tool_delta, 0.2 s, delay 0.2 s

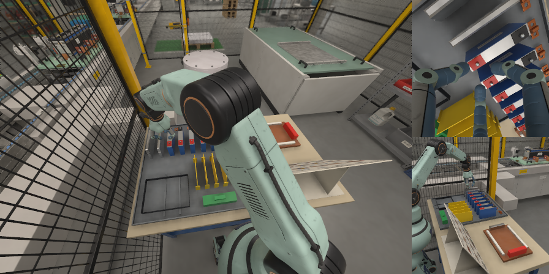R -207 534 451, -3 99 16, 81 -7 58, 36, tips 0 -26 147, 22 13 146, -22 13 146. Base. Camera 705, 0 77 64, 100 0 0

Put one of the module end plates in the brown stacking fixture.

R571431535499504547501t500500500i500500500m500500500 B500500500
